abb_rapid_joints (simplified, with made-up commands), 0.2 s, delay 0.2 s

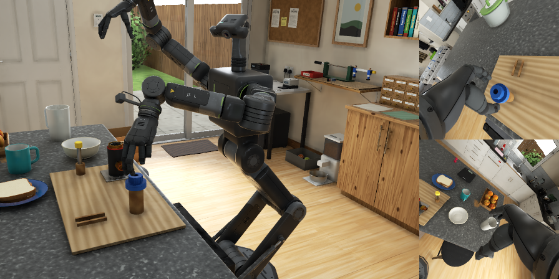R joints 133 33 -74 74 -92 108 -139, 465 -194 473, 0 0 -100, 100 0 0, 96, tips 15 -12 123, 21 106 124, 4 106 125, -13 107 122, -28 104 102. L joints 102 58 -89 89 58 -93 78, 549 428 156, 0 0 -100, -63 -78 0, 66, tips 15 -7 124, 23 -87 126, 6 -87 125, -10 -40 66, -21 -39 60. Torso joints 305. Base. Camera 776 1404 565, -40 -86 -31, -91 41 3
T_ROB_R: MoveAbsJ [132.7,32.8,-74.3,73.9,-91.8,108.0,-138.7], v10, fine, tool0;
T_ROB_R: g_MoveTo 96.0;
T_ROB_R: Set_thumb [14.9,-12.0,123.1];
T_ROB_R: Set_index [21.1,105.6,124.2];
T_ROB_R: Set_middle [3.9,106.3,125.3];
T_ROB_R: Set_ring [-12.6,106.7,121.6];
T_ROB_R: Set_little [-28.2,104.4,102.2];
T_ROB_L: MoveAbsJ [101.9,58.3,-88.8,88.9,58.4,-93.1,78.0], v10, fine, tool0;
T_ROB_L: g_MoveTo 65.6;
T_ROB_L: Set_thumb [15.0,-6.8,124.2];
T_ROB_L: Set_index [23.4,-87.5,125.6];
T_ROB_L: Set_middle [6.1,-87.4,125.2];
T_ROB_L: Set_ring [-9.8,-40.4,66.4];
T_ROB_L: Set_little [-21.3,-38.9,59.6];
Set_torso [305.4];
Set_base [0.0,0.0,0.0];

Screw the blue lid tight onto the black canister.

T_ROB_L: MoveAbsJ [100.7,58.4,-89.0,88.9,57.9,-92.1,78.5], v30, fine, tool0;
T_ROB_L: g_MoveTo 54.5;
T_ROB_L: Set_thumb [15.0,-13.8,124.2];
T_ROB_L: Set_index [23.4,-83.4,125.6];
T_ROB_L: Set_middle [6.1,-82.4,125.1];
T_ROB_L: Set_ring [-9.9,-40.7,66.4];
T_ROB_L: Set_little [-20.6,-38.9,58.9];
